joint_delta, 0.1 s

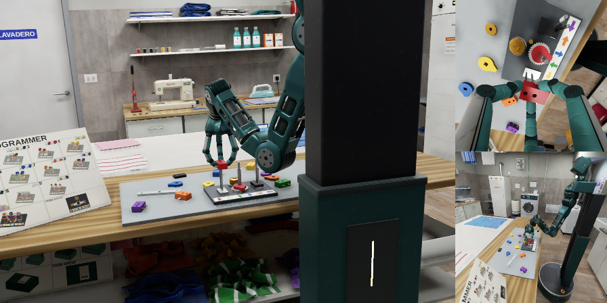R joints -38 18 120 -27 -106 -151, 412 197 133, -3 -1 -100, -99 12 3, 31, tips 0 -24 151, 20 12 152, -21 12 152. Torso joints 716. Base. Camera -853 415 473, 96 -18 -23, -20 -98 -5

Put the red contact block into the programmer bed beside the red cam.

R500488491503519510485t500507497i486494494m513495494 B500500500
